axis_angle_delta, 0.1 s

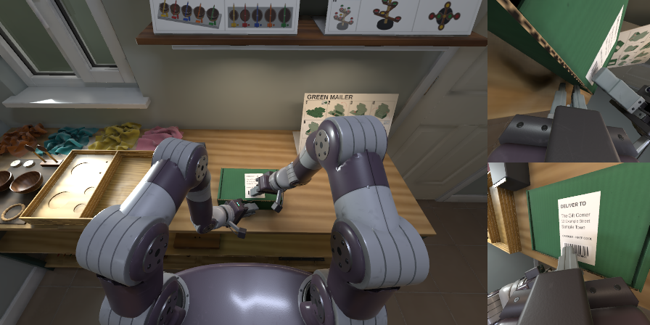R 423 -40 90, 20 56 -80, 19 -83 -53, 0. L 373 -34 49, 44 -71 -55, 29 -47 83, 14. Base. Head 0 50. Camera 19 0 749, 64 0 -77, 0 -100 0

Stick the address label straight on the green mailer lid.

right position: -0.2 0.0 0.3; rotation: -0.07 0.94 0.34 0.5
left position: -0.1 1.0 0.7; rotation: -0.10 -0.41 0.91 0.1; gripper: 1.4
base: 0.0 0.0 0.0
